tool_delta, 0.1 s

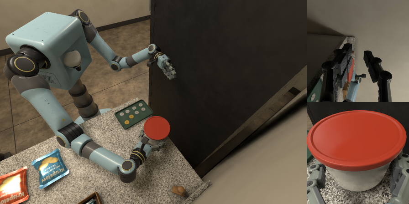R 38 681 322, 49 29 82, 86 0 -51, 101. L 141 568 643, 50 15 -86, 7 -99 -13, 23. Camera 1633, 3 79 61, 100 -4 0

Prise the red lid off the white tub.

R529519541493500502492 L501499500
